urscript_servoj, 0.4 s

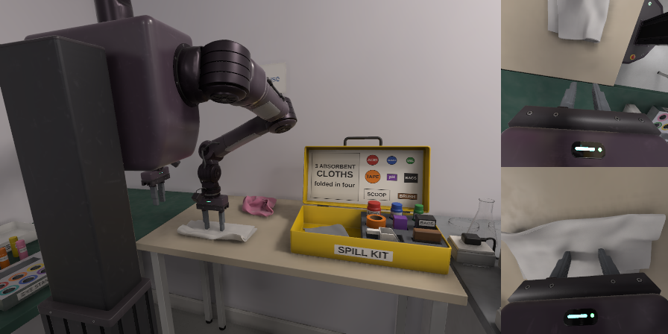R joints 72 15 -109 90 -66 -18 169, 388 -23 22, 0 0 -100, 9 100 0, 52. L joints 95 47 -120 120 -65 -10 -111, 369 188 123, 0 0 -100, -100 1 0, 30. Torso joints 819. Base. Camera -461 -422 450, 94 27 -22, 27 -96 -5
servoj([1.2543, 0.2600, -1.9080, 1.5644, -1.1453, -0.3100, 2.9512]) # right
rq_move(134) # right
servoj([1.6565, 0.8242, -2.0925, 2.0883, -1.1394, -0.1700, -1.9365]) # left
rq_move(186) # left
set_torso([0.819])
set_base([0.000, 0.000, 0.0000])

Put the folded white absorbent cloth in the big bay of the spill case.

servoj([1.2470, 0.2573, -1.9115, 1.5540, -1.1380, -0.3123, 2.9431]) # right
set_base([0.000, 0.000, 0.0002])
